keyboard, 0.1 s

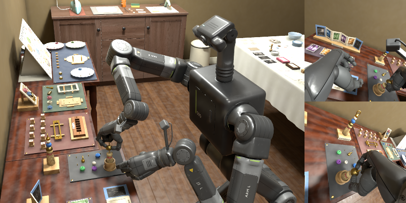R -134 812 1078, 0 100 1, -92 0 40, 10, tips 17 29 107, 18 63 108, 6 45 65, -10 42 58, -21 41 52. L -60 754 926, -54 57 62, 75 0 66, 27, tips 15 -18 124, 15 -75 125, 6 -44 75, -10 -40 66, -21 -39 59. Base. Camera 1708, 2 48 88, 100 -4 0

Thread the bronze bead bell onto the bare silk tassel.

R> f4 w1 x10 L> x1
